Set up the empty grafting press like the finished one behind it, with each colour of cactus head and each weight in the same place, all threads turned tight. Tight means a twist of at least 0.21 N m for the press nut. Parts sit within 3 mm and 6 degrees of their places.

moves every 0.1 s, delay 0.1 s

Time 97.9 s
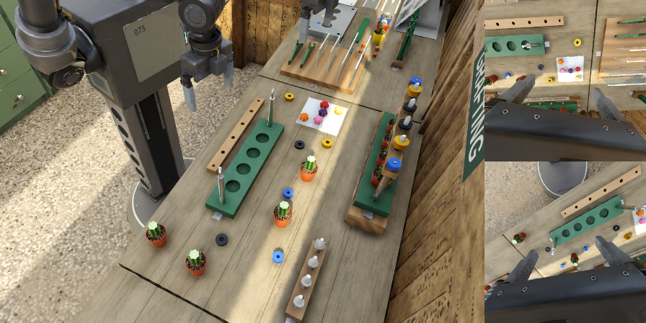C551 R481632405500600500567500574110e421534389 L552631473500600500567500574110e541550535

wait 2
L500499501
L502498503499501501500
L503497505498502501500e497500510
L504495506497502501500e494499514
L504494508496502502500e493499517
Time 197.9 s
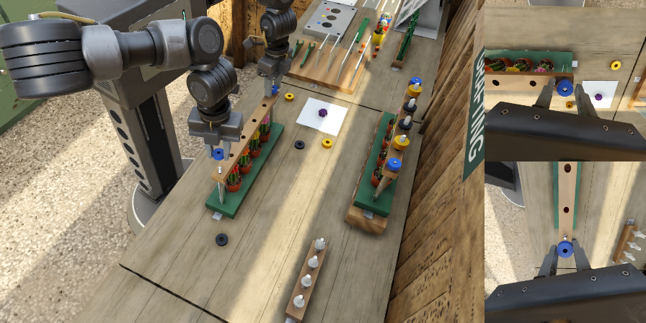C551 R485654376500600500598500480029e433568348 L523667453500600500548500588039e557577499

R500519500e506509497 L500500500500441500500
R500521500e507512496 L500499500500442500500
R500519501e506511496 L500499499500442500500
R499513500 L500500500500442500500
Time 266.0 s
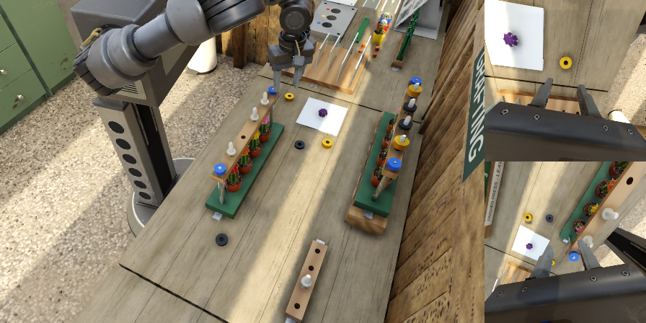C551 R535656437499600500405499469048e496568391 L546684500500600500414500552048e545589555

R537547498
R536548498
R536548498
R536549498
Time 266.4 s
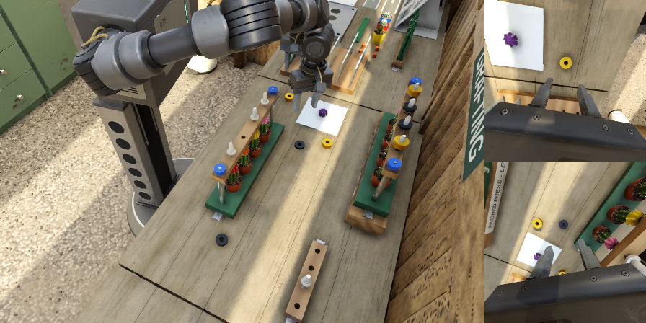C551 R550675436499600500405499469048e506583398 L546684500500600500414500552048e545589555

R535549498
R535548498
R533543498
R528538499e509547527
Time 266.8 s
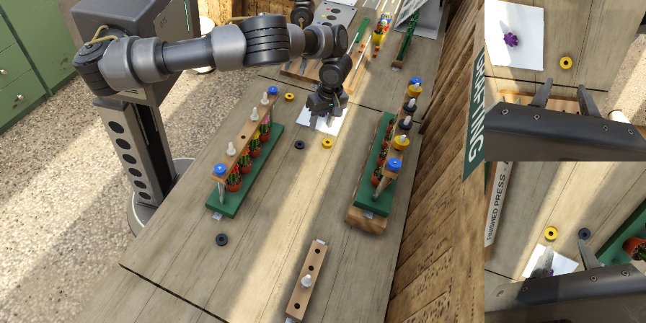C551 R565694435499600500405499469048e512601409 L546684500500600500414500552048e545589555

R519527499e504537522
R510517499e502523513
R505507500
hold
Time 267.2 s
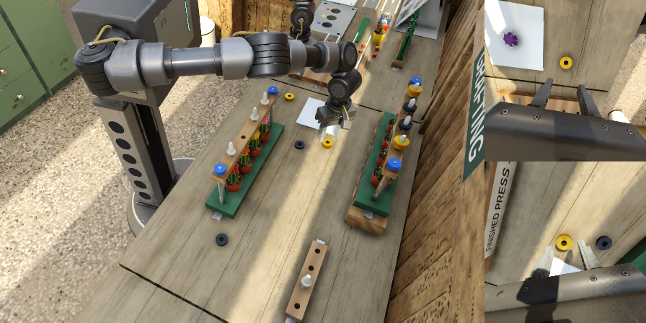C551 R570702435500600500405500469048e513612416 L546684500500600500414500552048e545590555

hold
hold
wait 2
R500503500
R500508501
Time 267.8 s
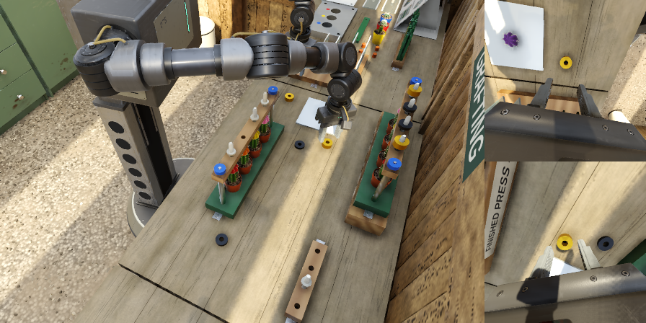C551 R570702435500600500405500469048e513613416 L546684500500600500414500552048e545590555

R500516502500499500500
R500521502
R500517501
R500511500
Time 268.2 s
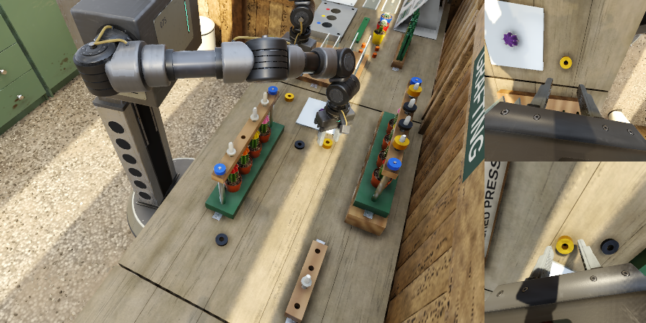C551 R570709436500600500405500468048e513618418 L546684500500600500414500552048e545590555

hold
hold
hold
R500500500500500500460
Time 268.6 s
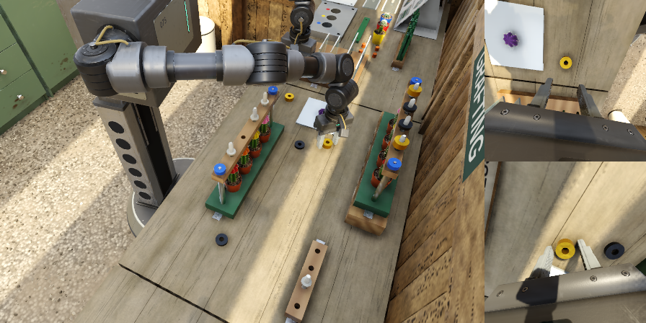C551 R570711436500600500405500468048e513619418 L546684500500600500414500552048e545590555

R500500500500500500460
R500500500500500500460
R499500500500500500460
hold
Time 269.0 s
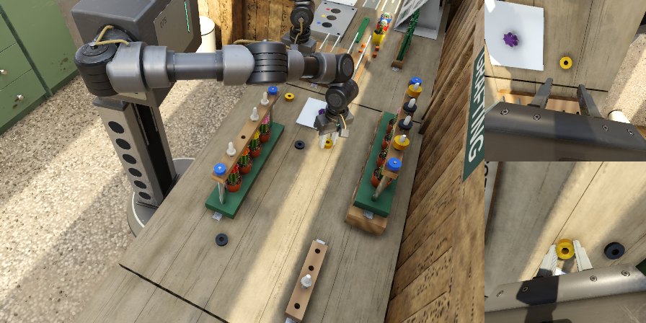C551 R570711436500600500405500468031e513619419 L546684500500600500414500552048e545590555

hold
R500500500
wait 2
R500498500
R499494499
R494485496
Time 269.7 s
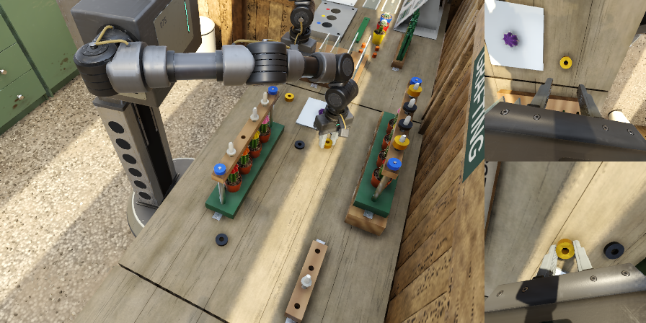C551 R570710436500600500405500468031e513618418 L546684500500600500414500552048e545590555

R487476492
R476469486
R467466481
R461465478 L499499497
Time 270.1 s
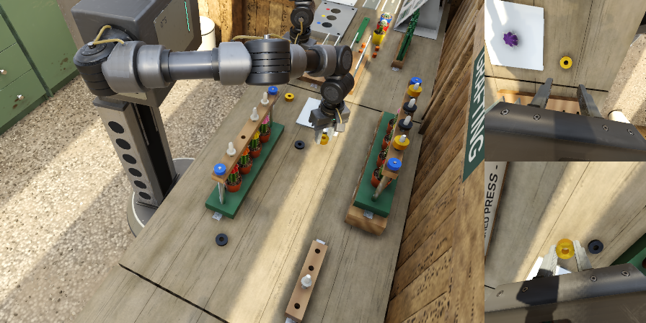C551 R561699431501600500405501468031e512606401 L546684500500600500414500552048e545590555

R459466477e483465450 L500500493
R459467477 L500500482
R459467476 L500500471500499500500
R458467476 L500499457500498500500
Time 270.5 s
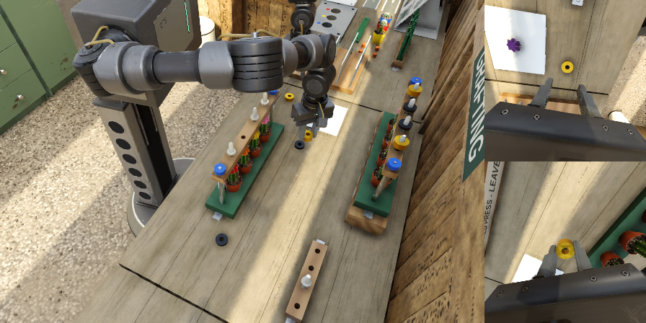C551 R545685421501600500405501468031e504592381 L546684493500600500414500551048e546590548

R458468475 L500499448500498500500
R458469475 L500499444500498499500
R457469475e468472467 L500500444499498499500
R457469476e464466472 L500500443499498500500
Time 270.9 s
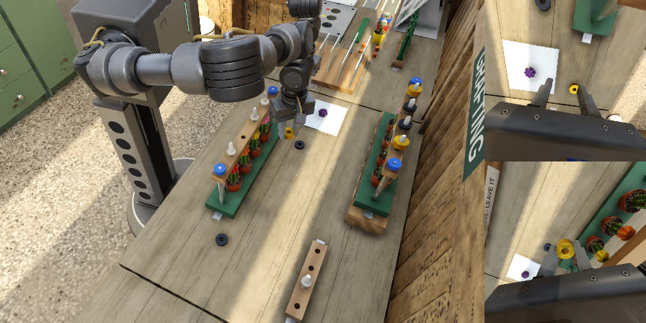C551 R528672411501600500405501468031e492582365 L547684470500600500413500549048e546591527

R456470476e462468474 L500501443500498500500
R456471476e460475473 L500506445500498499500
R456471475 L501513449
R456474475 L501526457499499500500
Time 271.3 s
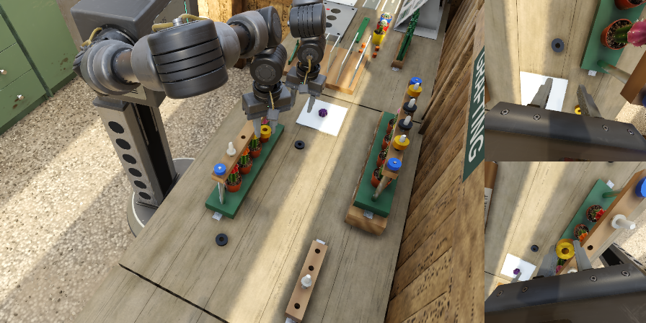C551 R510659401501600500405501468031e475571353 L547686447500600501411500546048e542595504

R457478476 L501536466499499500500
R463486480 L501538477
R470493483e468493485 L501533485500499499500
R480498489e478491494 L501522492
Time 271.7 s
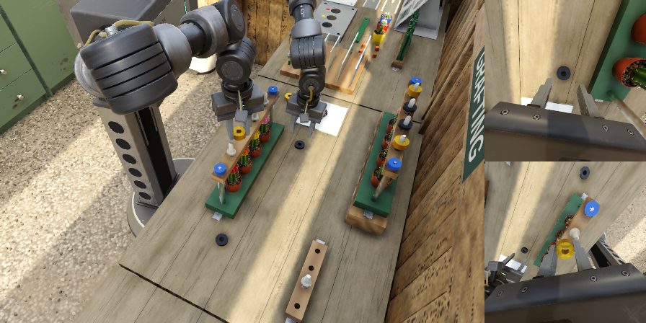C551 R495653392501600500405501468031e459568343 L547701436500600500411499545048e538606491

R489499495e487492499 L500511496
L501503500
hold
R500500500
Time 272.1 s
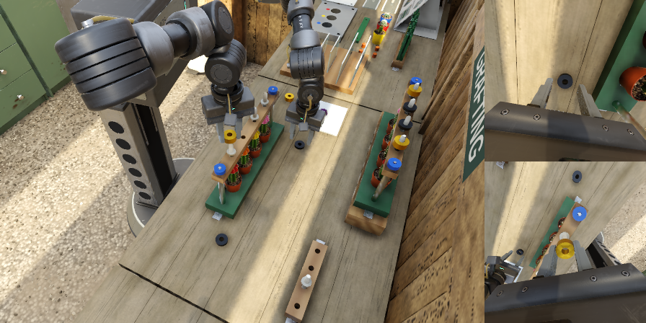C551 R492653390500600500405500468031e456566343 L547704435500600500411500545048e537608490

L500500500
hold
hold
hold
R501501500 L500503501
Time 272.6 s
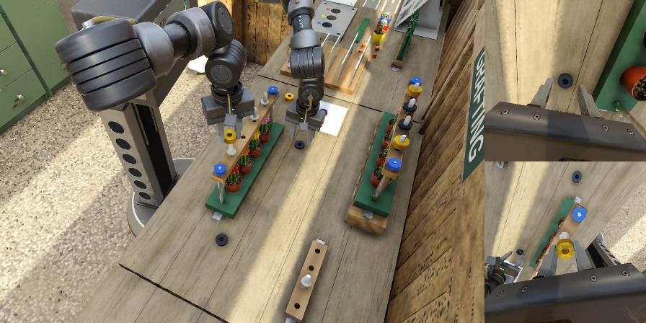C551 R492653390500600500405500468031e456566343 L547704435500600500411500545048e537608490

R502504499 L500506501
R502508499 L500513502
R501512500 L500518502
R500514500 L500515501
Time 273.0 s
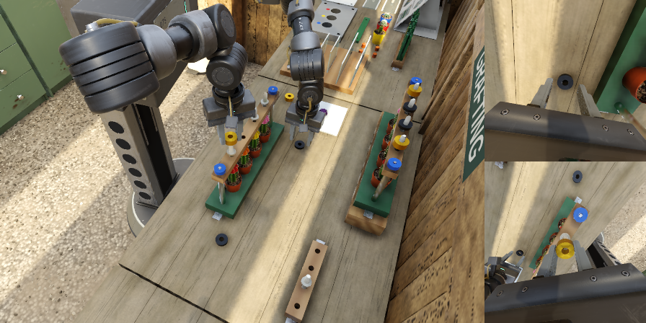C551 R492656390500600500405500468031e457568342 L547708436500600500411500545048e538612490

R500515500 L500509501
R500515500 L500504501
R500514501
R500510501
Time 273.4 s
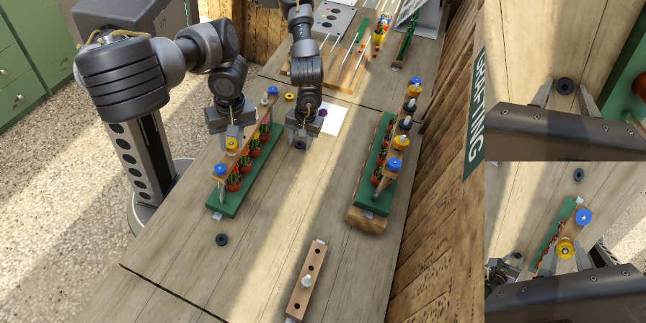C551 R492662390500600500405500468031e461572341 L547711436500600500411500545048e538614490

R499506500
R499502500
hold
hold
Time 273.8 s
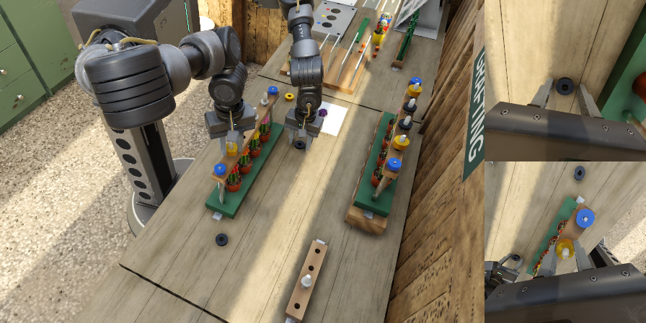C551 R492664390500600500405500468031e462573341 L547711436500600500411500545048e538614490

L501500500500499500460
L501500500500499500460
L500500500500500500460
L499500500500500500465
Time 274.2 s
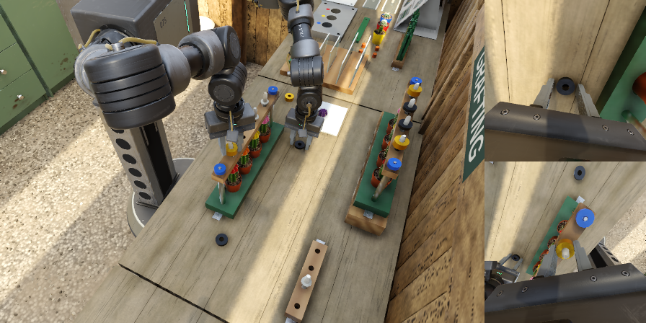C551 R492664390500600500405500468031e462573341 L548711436500600500410500544033e538614490

hold
hold
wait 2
R500500500500501500515
hold
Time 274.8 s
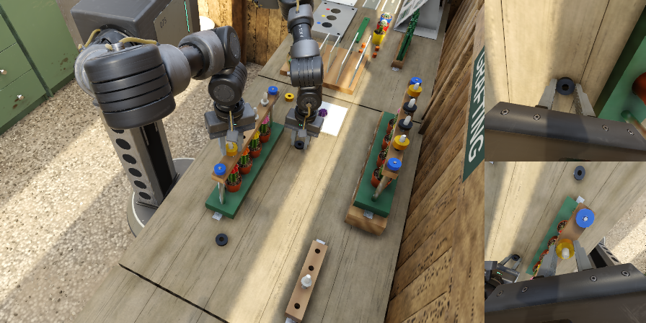C551 R492664390500600500405500469031e462573341 L547711436500600500410500544033e538614490

hold
hold
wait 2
R500499501 L500498500
R500496500 L500496500
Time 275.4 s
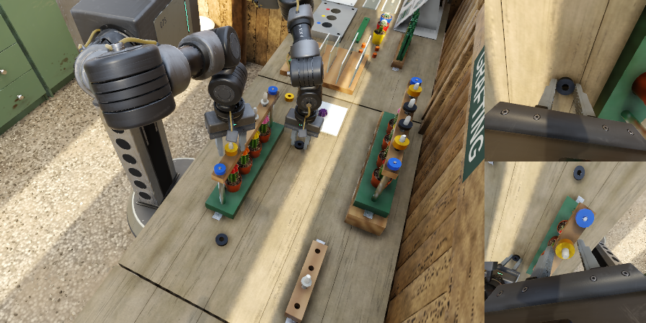C551 R492664390500600500405500469046e462573341 L547711436500600500410500544033e538614490

R501489498 L499487500
R503480495e488487502 L497474499500499500500
R508478487 L495461498500497500500
R515483475 L492451498500496500500
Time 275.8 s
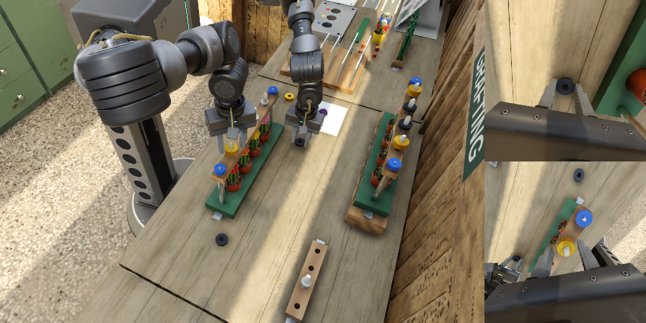C551 R493659388500600500405500469046e457569341 L547704435500600500410500543033e538607491

R521495463 L488446496500494500500
R526507456 L483445494500491501500e492461502
R527515453499500500482 L478447492500487501500e487459498
R527518453 L471450490500483500500e482458495
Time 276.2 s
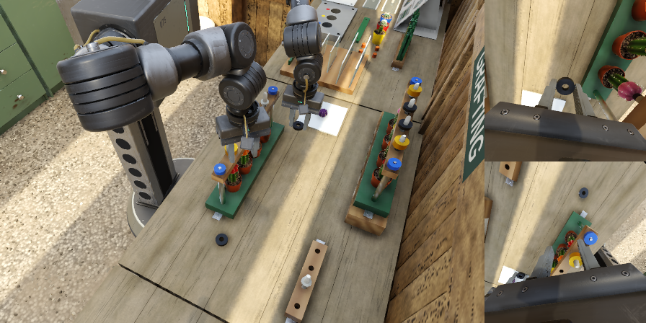C551 R503658373500600501405500469046e455574337 L541681433500600499406500533033e535591492

R527519454 L465453490500481500500e478459492
R527519454 L462456489500480501500e476463491
R527519453 L461460487500478501500e475467490
R528520454 L459466486501476501500e474473488
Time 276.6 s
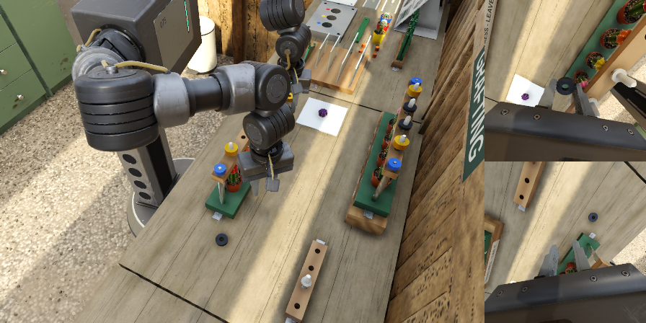C551 R514665353499600500405499469028e459580336 L526662429500600499400500505033e525575489

R528520454 L460475487500476500500e478482487
R528520453 L463486489500479500500e481488488
R528520455 L473495492500485501500e486492490
R527522456e528525509 L485499495500491501500
